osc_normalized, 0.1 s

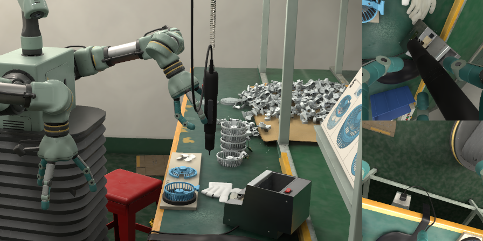R 295 -426 172, 0 0 -100, 0 100 0, 142, tips 0 -82 147, 71 41 147, -71 41 147. L 579 -66 271, 54 -13 -83, 55 80 23, 60, tips 0 39 146, 32 -18 146, -33 -19 146. Base. Camera 905 -1697 786, -22 93 -30, 97 23 1

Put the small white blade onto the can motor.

[0.000, 0.000, 0.000, 0.000, 0.000, 0.000, -1.00, 0.000, 0.000, 0.000, 0.000, 0.000, 0.000, 0.000, 0.000, 0.000, -0.088, 0.088, -0.043, -0.006, 0.037, 0.044, 0.14, 0.000, 0.000, 0.000, 0.000, 0.000, 0.000, 0.000, 0.000, 0.000, 0.000, 0.000, 0.000]
